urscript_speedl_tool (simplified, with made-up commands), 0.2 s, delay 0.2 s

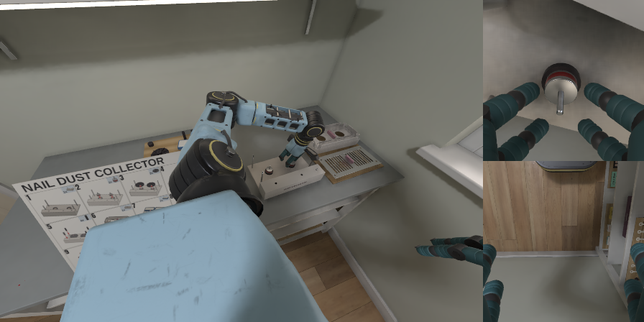R 347 303 8, 0 100 0, -30 0 95, 112, tips 19 -66 131, 19 66 131, -19 66 131, -19 -66 131. L 211 542 484, -12 98 17, -76 2 -65, 37, tips 19 25 131, 19 -28 131, -19 -21 130, -19 21 130. Base. Head 72 49. Camera 578, 0 75 66, 100 0 0

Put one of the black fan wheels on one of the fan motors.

right: speedl(in_tool([0.000, 0.000, 0.000, 0.00, 0.00, 0.00]), a=5)
right: rq_move(0)
right: set_thumb([0.000, 0.000, 0.000])
right: set_index([0.000, 0.000, 0.000])
right: set_middle([0.000, 0.000, 0.000])
right: set_ring([0.000, 0.000, 0.000])
left: speedl(in_tool([-0.027, 0.009, -0.114, 0.00, 0.00, 0.00]), a=5)
left: rq_move(177)
left: set_thumb([0.000, 0.000, 0.000])
left: set_index([0.000, 0.000, 0.000])
left: set_middle([0.000, 0.000, 0.000])
left: set_ring([0.000, 0.000, 0.000])
set_base([0.000, 0.000, 0.00])
set_head([0.00, 0.00])
